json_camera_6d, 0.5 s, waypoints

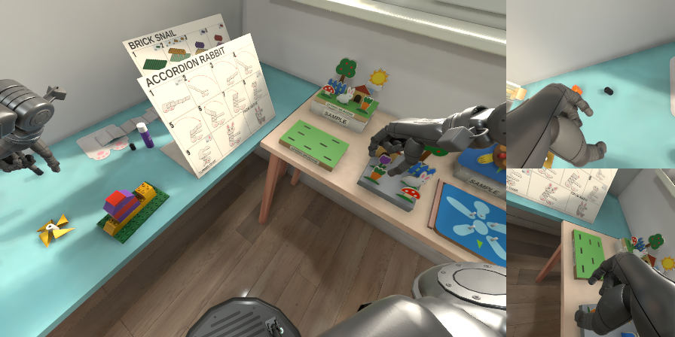R 295 -17 467, -6 63 78, -39 -73 56, 28, tips 15 17 124, 15 76 125, 6 44 74, -10 40 66, -21 39 60. L -549 -3 536, -5 68 73, 100 7 1, 28, tips 15 -17 124, 15 -76 125, 7 -44 74, -10 -40 66, -21 -39 60. Base. Camera 1271, 6 -62 -78
{"right": {"position": [0.295, -0.017, 0.467], "rotation": [-0.921, 0.266, -0.286, -0.386, -0.733, 0.560], "gripper": 0.028, "thumb": [0.015, 0.017, 0.124], "index": [0.015, 0.076, 0.125], "middle": [0.006, 0.044, 0.074], "ring": [-0.010, 0.040, 0.066], "little": [-0.021, 0.039, 0.060]}, "left": {"position": [-0.549, -0.003, 0.536], "rotation": [0.048, -0.729, 0.683, 0.997, 0.072, 0.006], "gripper": 0.028, "thumb": [0.015, -0.017, 0.124], "index": [0.015, -0.076, 0.125], "middle": [0.007, -0.044, 0.074], "ring": [-0.010, -0.040, 0.066], "little": [-0.021, -0.039, 0.060]}, "base": [0.000, 0.000, 0.000]}

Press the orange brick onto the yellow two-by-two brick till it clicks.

{"right": {"position": [0.295, -0.017, 0.467], "rotation": [-0.921, 0.267, -0.285, -0.386, -0.733, 0.560], "gripper": 0.028, "thumb": [0.016, 0.017, 0.124], "index": [0.015, 0.077, 0.125], "middle": [0.006, 0.044, 0.074], "ring": [-0.010, 0.040, 0.066], "little": [-0.021, 0.039, 0.060]}, "left": {"position": [-0.672, 0.034, 0.502], "rotation": [-0.180, -0.763, 0.621, 0.982, -0.105, 0.155], "gripper": 0.028, "thumb": [0.015, -0.016, 0.124], "index": [0.015, -0.076, 0.125], "middle": [0.007, -0.044, 0.075], "ring": [-0.010, -0.040, 0.066], "little": [-0.021, -0.039, 0.060]}, "base": [0.000, 0.000, 0.000]}
